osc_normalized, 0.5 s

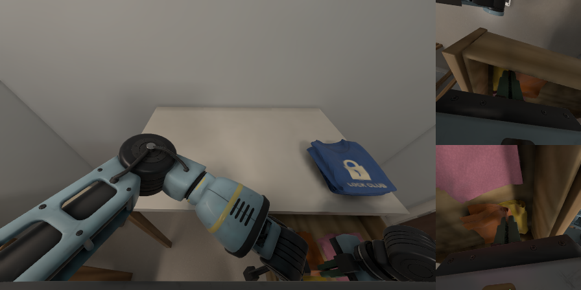R 232 -298 756, -7 34 -94, -100 0 8, 4. L 226 -195 761, -10 -34 -93, 99 -2 -10, 3. Base. Head 0 46. Camera 202 0 1292, 70 0 -72, 0 -100 0

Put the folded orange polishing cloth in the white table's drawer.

[-0.030, 0.003, -0.051, -0.003, 0.026, 0.003, 0.90, -0.033, 0.000, -0.056, 0.003, 0.027, -0.001, 0.89, 0.000, 0.000, 0.000, 0.000, 0.000]
